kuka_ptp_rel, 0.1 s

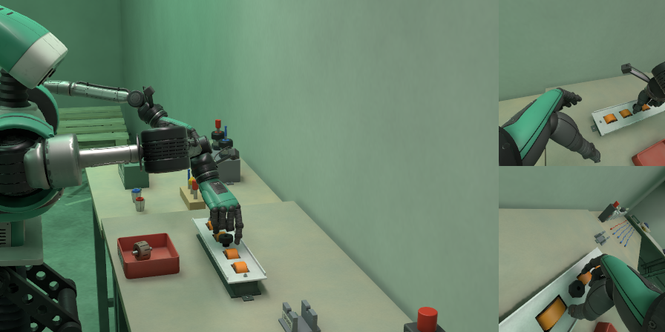R joints 99 7 -108 81 74 -103 141, 503 -27 78, 0 0 -100, 38 -92 0, 46, tips 14 6 124, 16 88 126, 7 44 70, -10 40 61, -22 40 55. L joints 34 95 -34 120 112 -33 27, 458 255 192, 0 -64 -77, -100 2 -2, 96, tips 15 12 123, 21 -105 124, 4 -106 126, -13 -107 122, -27 -101 104. Torso joints 286. Base. Camera 89 -1733 796, 25 92 -30, 96 -26 1

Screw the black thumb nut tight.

R: PTP_REL {A1 1.01, A2 1.46, A3 0.66, A4 2.23, A5 -0.08, A6 -0.34, A7 0.21}
R: GRIP(47.5)
L: PTP_REL {A1 0.00, A2 0.01, A3 0.01, A4 0.04, A5 -0.05, A6 0.01, A7 0.06}
